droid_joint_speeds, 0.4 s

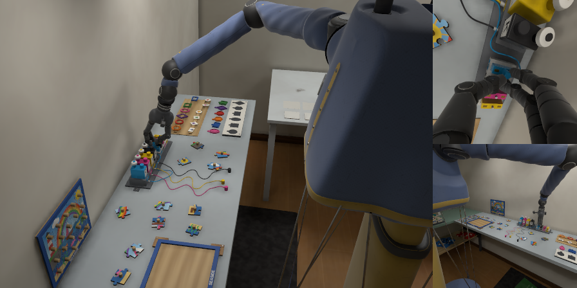R joints 83 58 -114 90 -45 -9 103, 801 -485 874, 28 5 -96, 92 29 28, 0, tips 0 -8 173, 15 18 180, -15 -1 173. Torso joints 874. Base. Camera 265 1012 1842, 14 -84 -53, -99 -17 1

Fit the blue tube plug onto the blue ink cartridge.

[-0.08, -0.02, 0.12, 0.05, -0.13, -0.22, 0.62, 1.00, 0.000, 0.000, 0.000, 0.000, 0.000, 0.000, 0.000, 0.000, 0.000, 0.000, 0.000, 0.000, 0.000]
